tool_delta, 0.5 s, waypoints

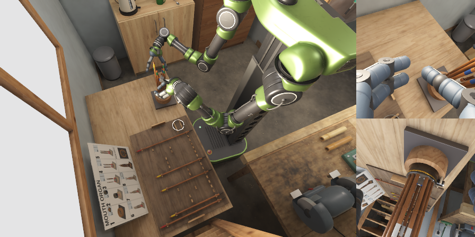R -153 975 872, 1 73 -68, 82 39 43, 126, tips 0 -75 146, 12 74 147, -12 74 147. L -105 789 560, -69 67 25, 24 -11 96, 14, tips 0 16 146, 12 -15 147, -12 -15 147. Base. Camera 1911, 0 90 45, 100 0 0

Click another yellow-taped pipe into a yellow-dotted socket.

R500500500500500500500t500501500i500500500m500500500 L398315540516466474501t500500500i500500500m500500500 B500500500
